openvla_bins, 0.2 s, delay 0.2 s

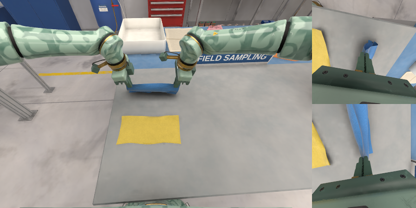R 93 -90 561, -12 45 89, 0 -89 45, 2. L -121 -90 558, 12 45 89, 0 -89 45, 2. Base. Head 0 52. Camera 468, 0 -62 -78

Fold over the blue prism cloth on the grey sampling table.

128 142 128 137 128 128 5 128 142 128 137 128 128 2 128 128 128 128 128
